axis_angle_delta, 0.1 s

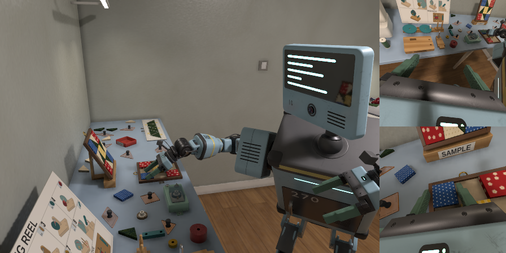R 194 -728 28, 60 -58 -56, -70 -71 -1, 65. L 391 18 249, 27 -80 -54, -94 -34 3, 110. Base. Camera 1061 41 637, -81 -50 -31, -53 85 0

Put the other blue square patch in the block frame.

right position: 0.0 0.0 0.2; rotation: -0.39 -0.38 0.84 0.1; gripper: 7.1
left position: 0.0 0.0 0.0
base: 0.0 0.0 0.0
